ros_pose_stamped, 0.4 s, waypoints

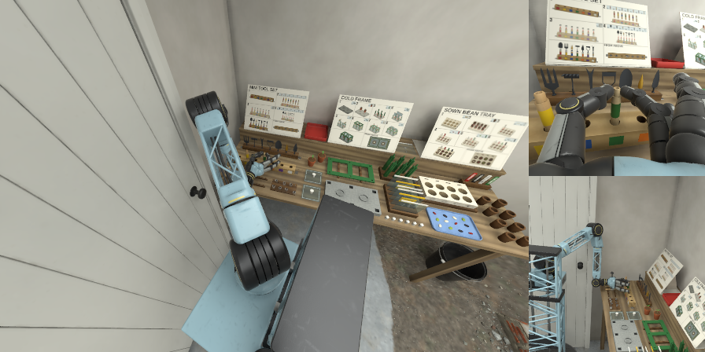R 362 -618 115, 3 -100 7, -100 -3 1, 8, tips 0 -17 176, 30 100 174, 0 15 178, -30 100 173. Base. Head -63 49. Camera -24 133 873, 30 -59 -75, -89 -45 0
pose: {position: {x: 0.3619, y: -0.6177, z: 0.1148}, orientation: {x: 0.493, y: -0.473, z: 0.521, w: 0.512}}
gripper: {position: 0.0082}
thumb: {thumb_x: 0.0000, thumb_y: -0.0168, thumb_z: 0.1755}
index: {index_x: 0.0303, index_y: 0.1004, index_z: 0.1740}
middle: {middle_x: 0.0000, middle_y: 0.0147, middle_z: 0.1777}
ring: {ring_x: -0.0303, ring_y: 0.0998, ring_z: 0.1735}
base: {forward: 0.0000, left: 0.0000, turn_left: 0.000}
head: {pan: -1.100, tilt: 0.851}

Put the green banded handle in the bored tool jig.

pose: {position: {x: 0.3620, y: -0.6179, z: 0.1106}, orientation: {x: 0.493, y: -0.474, z: 0.520, w: 0.512}}
gripper: {position: 0.0000}
thumb: {thumb_x: 0.0000, thumb_y: -0.0130, thumb_z: 0.1742}
index: {index_x: 0.0303, index_y: 0.1003, index_z: 0.1741}
middle: {middle_x: 0.0000, middle_y: 0.0074, middle_z: 0.1747}
ring: {ring_x: -0.0303, ring_y: 0.0999, ring_z: 0.1734}
head: {pan: -1.098, tilt: 0.851}
